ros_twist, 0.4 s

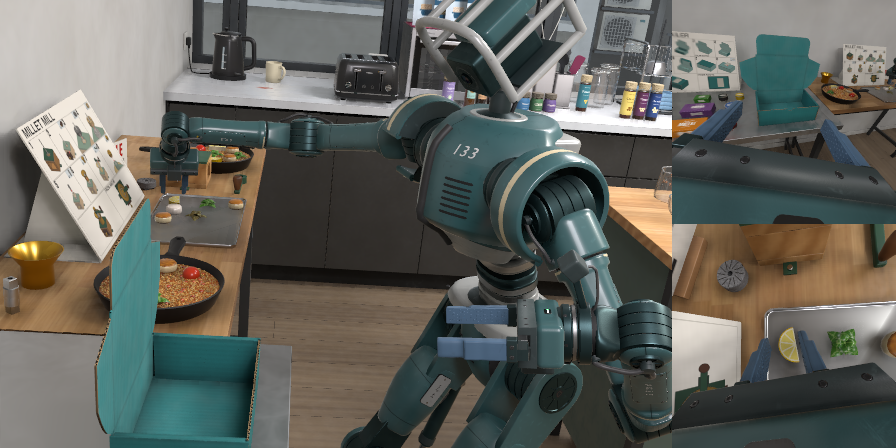R 497 -655 45, -7 -52 -85, -99 14 -1, 39. L 343 448 222, 83 -53 -17, -56 -82 -15, 110. Base. Camera 764 1106 621, -35 -87 -34, -94 34 8

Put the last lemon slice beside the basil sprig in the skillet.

right_twist: {linear: {x: 0.000, y: 0.000, z: -0.015}, angular: {x: 0.00, y: 0.00, z: 0.00}}
right_gripper: {position: 0.039}
left_twist: {linear: {x: 0.000, y: 0.000, z: 0.000}, angular: {x: 0.00, y: 0.00, z: 0.00}}
left_gripper: {position: 0.110}
cmd_vel: {linear: {x: 0.000, y: 0.000}, angular: {z: 0.000}}
